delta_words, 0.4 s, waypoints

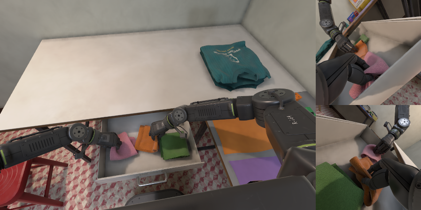R -6 671 283, -8 100 -1, -98 -8 -19, 0, tips 18 35 103, 20 50 107, 3 45 104, -11 40 102, -23 42 92. L -203 671 232, 5 100 2, -99 5 -10, 4, tips 11 -33 104, 17 -50 105, 2 -49 106, -10 -43 102, -23 -45 92. Base. Head -9 54. Camera 1392, 0 81 58, 100 0 0

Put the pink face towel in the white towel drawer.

R down 1 near 1 tipaway 0 open 1t498526486i496479491m500495496r500500500l500501500 L down 1 near 1 tipaway 0 close 4t506471485i500516493m501511495r500503499l500500500 B500500500
